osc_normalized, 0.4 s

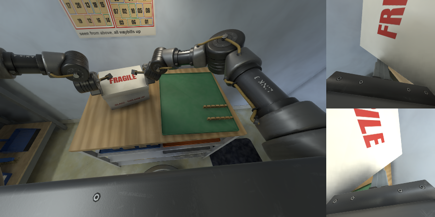R 718 61 126, 70 27 -66, 65 14 75, 0. L 633 335 147, 70 28 -66, -65 -14 -75, 0. Base. Head -5 55. Camera 122 -6 589, 57 -5 -82, -8 -100 0

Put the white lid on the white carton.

[0.018, 0.007, -0.003, 0.000, 0.000, 0.000, 1.00, 0.014, 0.007, 0.001, 0.000, 0.000, 0.000, 1.00, 0.000, 0.000, 0.000, 0.000, 0.000]
